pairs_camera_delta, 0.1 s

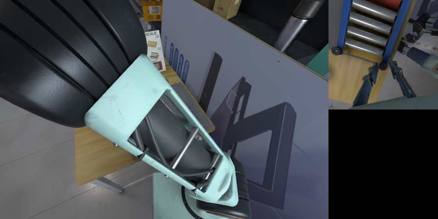R -141 183 670, 0 58 81, 83 45 -32, 37. Camera 734, 0 -60 -80

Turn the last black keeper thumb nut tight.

position x=-1 y=+1 z=-1 rotation rx=+0.0 ry=-17.2 rz=-24.0
